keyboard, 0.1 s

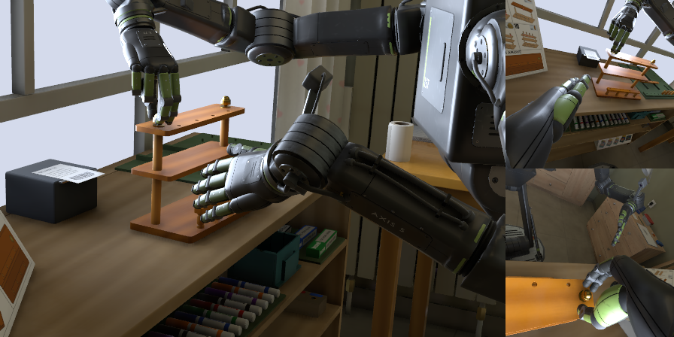R -139 267 1316, 1 100 1, 52 1 -86, 28, tips 15 25 124, 23 68 125, 6 68 125, -10 40 66, -21 39 59. L 49 311 1043, 35 57 74, 92 -7 -38, 30, tips 56 -104 74, 27 -144 97, 4 -154 102, -18 -145 98, -40 -123 85. Base. Camera 469, 2 26 97, 100 -6 0

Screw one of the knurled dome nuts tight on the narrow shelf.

R> x10 thumb 0 1 0 index 0 -1 0 L> x1
